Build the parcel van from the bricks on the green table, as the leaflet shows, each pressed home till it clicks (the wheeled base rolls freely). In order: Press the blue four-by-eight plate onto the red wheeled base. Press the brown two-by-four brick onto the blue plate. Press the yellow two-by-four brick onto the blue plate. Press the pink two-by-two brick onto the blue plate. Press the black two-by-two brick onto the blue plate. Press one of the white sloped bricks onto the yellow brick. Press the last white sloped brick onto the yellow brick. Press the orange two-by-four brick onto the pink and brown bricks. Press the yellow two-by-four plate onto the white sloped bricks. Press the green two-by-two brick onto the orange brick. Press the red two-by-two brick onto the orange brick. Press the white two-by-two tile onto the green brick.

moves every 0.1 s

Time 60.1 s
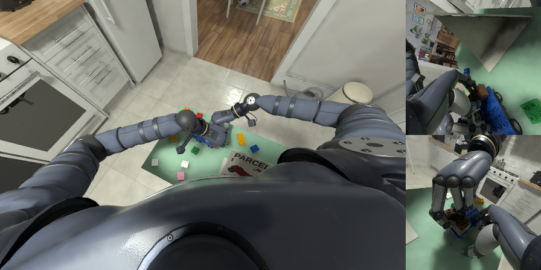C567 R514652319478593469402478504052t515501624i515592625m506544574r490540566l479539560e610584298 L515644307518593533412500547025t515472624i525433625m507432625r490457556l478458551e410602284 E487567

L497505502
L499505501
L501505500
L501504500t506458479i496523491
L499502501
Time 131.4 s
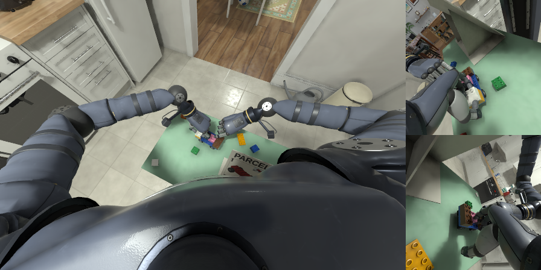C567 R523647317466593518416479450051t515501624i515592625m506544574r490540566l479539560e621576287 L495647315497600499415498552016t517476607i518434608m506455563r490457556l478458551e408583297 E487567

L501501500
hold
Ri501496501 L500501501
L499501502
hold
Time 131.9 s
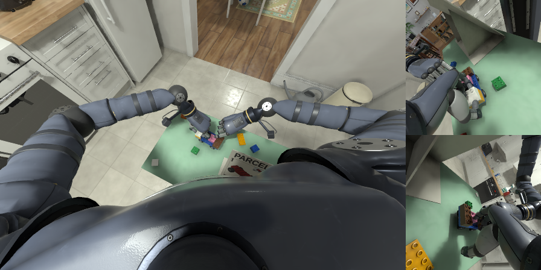C567 R523647317466593518416479450051t515501624i515592625m506544574r490540566l479539560e621576288 L495647315497600499415498553016t517476607i518434608m506455563r490457556l478458551e409583298 E487567

L499501502
Ri501496501 L499501501
L499501500
hold
L500502500
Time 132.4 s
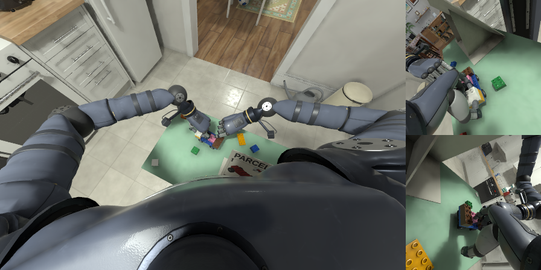C567 R523647317466593518416479450052t515501624i515592625m506544574r490540566l479539560e621576287 L495647315497600499415498552016t517476607i518434608m506455563r490457556l478458551e408583297 E487567

L500505500500500501500
L500507501
L500508501501500502500
L501508501
L501509501502500502500t498492496r500499499
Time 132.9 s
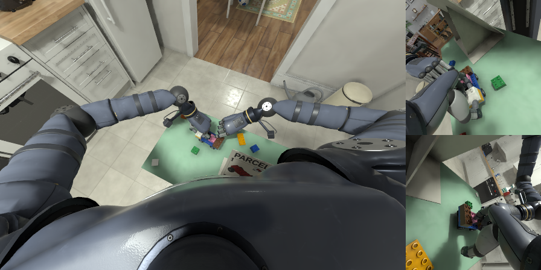C567 R523647317467593518416479450051t515501624i515591626m506544574r490540566l479539560e621576288 L495649316495600501415496552016t517476607i518434607m506455563r490457556l478458551e409583298 E487567

L500510502502500503500
Ri502498500 L500510502501500504500
L500511502501500504500t500492497
hold
L499510502501500502500
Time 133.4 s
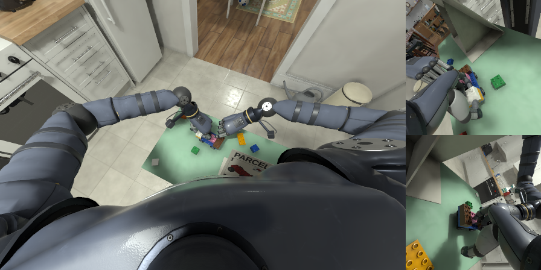C567 R523647317467593518416479450051t515501624i516591625m506544574r490540566l479539560e621576288 L496649316491600504415490552016t518476606i518433608m506455562r490457556l478458551e411582300 E487567

Ri501499501 L498507502
L498505501500500502500
Ri501499501 L499502500500499502500
L500500500
L500500500500500501500
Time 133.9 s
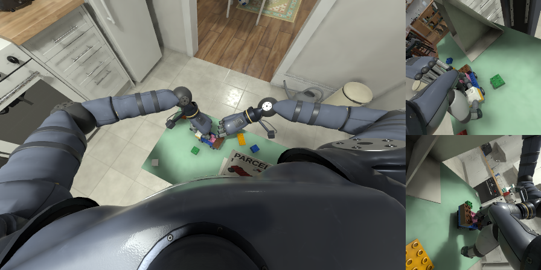C567 R523647317466593518416479450052t515501624i515593626m506544574r490540566l479539560e621576287 L495648315488599505415488552016t518476607i518434608m506455563r490457556l478458551e411581299 E487567

hold
Ri501497500
hold
Lt500494498i501508497
Lt500498499i500503499
Lt500501500i500499500
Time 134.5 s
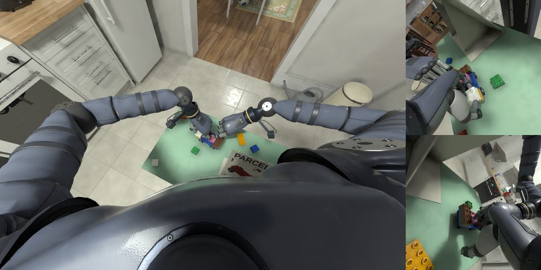C567 R523647317467593518416479450052t515501624i515593625m506544574r490540566l479539560e621576288 L495648315488599505416487552016t517476608i517434608m506455563r490457556l478458551e411581300 E487567

Lt500503500i500498500
Lt500504500i500496500
Ri501497501 Lt499505500i499494500r500500501
Lt499504499i499492499m500501505r500501502l500501501
Lm500500506r500502506l501502505
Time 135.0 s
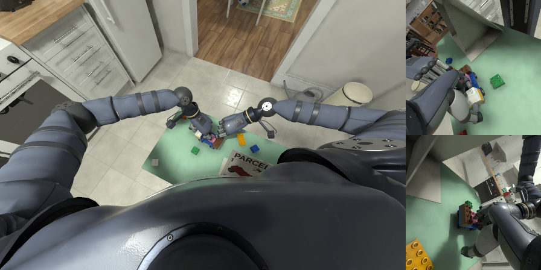C567 R523647317467593518416479450052t515501624i515593625m506544574r490540566l479539560e621576287 L495649315488599505416487552026t517482607i517426608m506456565r490458557l478459552e411581299 E487567

Ri501496501 Lm500501504r500501503l500501504
R501503500 L499501500m500502506r500501506l500500504
R501502500 L499500500m500502507r500501505l500501504
R501496500 L499494500m500501507
R502489501 L499488500m500499506l501501503
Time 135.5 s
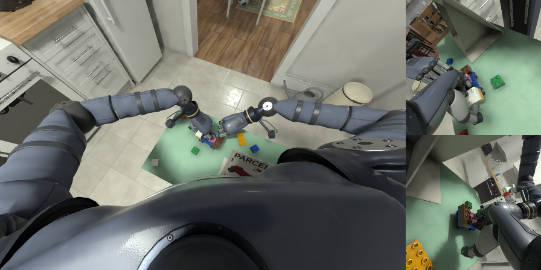C567 R523646317467593518416480450051t515501624i515590626m506544574r490540566l479539560e621576287 L495646315488599505415487552026t516482607i516424607m506458574r490460565l478461559e411580300 E487567

R507485501i501497500 L500485500m500498503r500500501
R513485501i500501499 L500486500m500498500
R515489500i499503499 L500491500
R512493501 Lm500500498
R507497501
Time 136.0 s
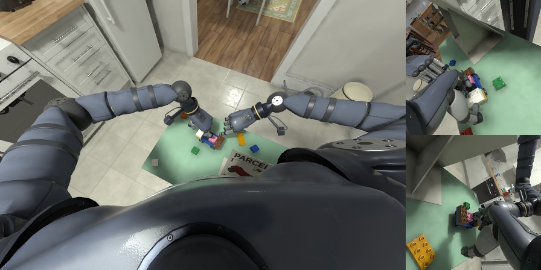C567 R529640317467593518416480450051t515501624i515592625m506544574r490540566l479539560e625569285 L495642315488599505415487552027t516482607i516424607m506456575r490460566l479461560e410578300 E487567

hold
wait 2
Ri501501500
Rt500497500i502505500m499501511
Rt500492500i505509500m499512533 L500500500
Rt500488499i506509500m499541547
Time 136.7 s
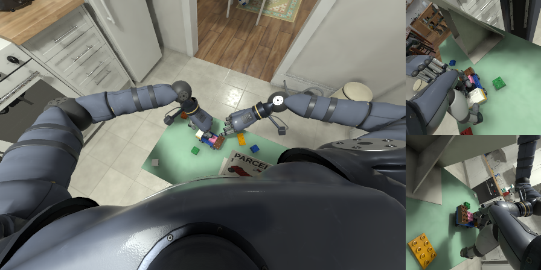C567 R530640317468593518416480450063t515496624i518599625m505548599r490540566l479539560e625569284 L495642315488599505416487552027t516482607i516424607m506456574r490460566l479461560e410578300 E487567

Rt500490499i506507500m501554538
Ri504505499m501548516
Rm501527502
hold
hold
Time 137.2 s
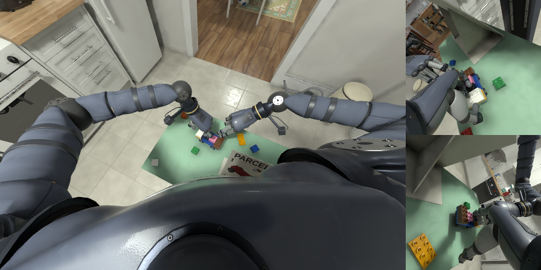C567 R530640317468593518416480450096t515488623i523604625m506605626r490540566l479539560e625569284 L495642315488599505416487552027t516482607i516424607m506456574r490460566l479461560e410578300 E487567

R502492504502499499500t500508502i500491501m500490500 Lt499507506i499492509
R505484508504497497500t500511502i500489501m500489500 Lt499511514i499484518
R508482515507495494500t500508501i500493500m500490500 Lt499514516
R510485521510494493500t500504500i500498500 Lt501509510i500493507
R510488525512492492500t500502500i500499500 Lt501504504
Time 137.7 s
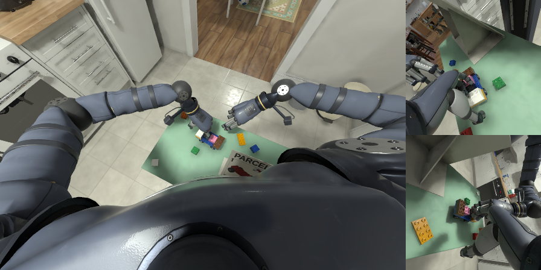C567 R533633323473593525418492443081t515498625i523595626m506594626r490540566l479539560e626565285 L495642315488599505416487552050t516497623i515407625m506456574r490459566l479461560e410578300 E487567

R509491525512490492500t500503500m500498500 Lt500501501
R506494525512490492500t500517501i500492500m500491499r500501498l500500498 Lt499502500
R503496524512489492500t500504500i500499500m500497499r500500499l500500499 Lt499502500
R498497523511488493500t500517499i500492500m500493499r500500498l500500498
R493499523510487493500t500492499i500504500m500506501r500500501l500500501
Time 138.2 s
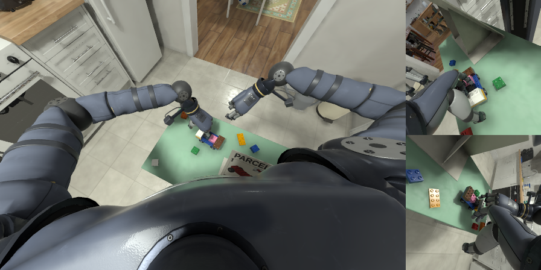C567 R536630339479588542434519427060t515512625i523588626m506587625r490540565l478539558e622568292 L495642315488599505416487552052t515499624i515407625m506456574r490460566l479461560e410578300 E487567

R483502522509486494500e480514525
R473504521507485495500m500506500
R463507518503486497500
R455510515500487498500 L500498500
R452512511497489500500 L499492501501500497500
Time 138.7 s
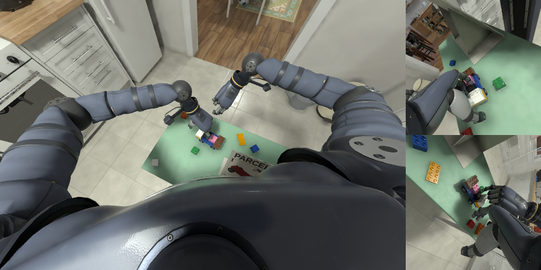C567 R520632348475587543454528416077t515501625i523593626m506593625r490540566l478539560e606578308 L495641315488599505416487552052t515499624i515407625m506456574r490460566l479461560e410578300 E487567

R451513507494491501500 L498485503502501493500e489494497
R451513505493493501500 L497484505502502489500
R451514504492494501500 L497486506503503485500
R451516504491496502500 L497492506504503483500
R452517504490497502500 L497498507504503482500
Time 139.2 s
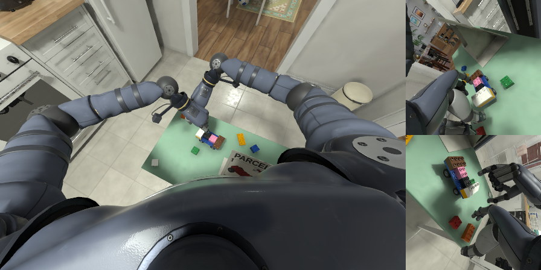C567 R491642351467591524466513407077t515501625i523593626m506593625r490540566l478539560e579588320 L495634318514599510417506555052t515499624i515407625m506456574r490460566l479461560e401579295 E487567

R457517503491497502500 L497504507504502483500
R464516502492498502500 L497508506504502486500
R475515502494499501500e467502504 L499512504503502490500
R485511501496500500500 L500513502501501493500
R494506501 L500509501
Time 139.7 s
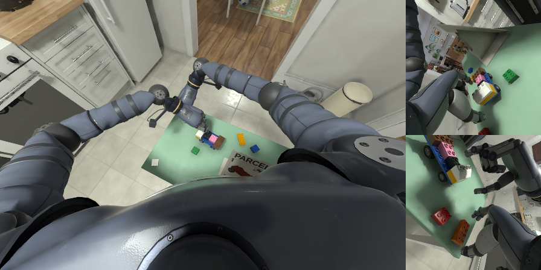C567 R476649352465593512468500405077t515501625i523593626m506593625r490540566l478539560e558590323 L495639321534593514421520558052t515499624i515407625m506456574r490460566l479461560e397588287 E487567

hold
R500500500
hold
R500502500 L500501500
R500510500500500501500 L501507500
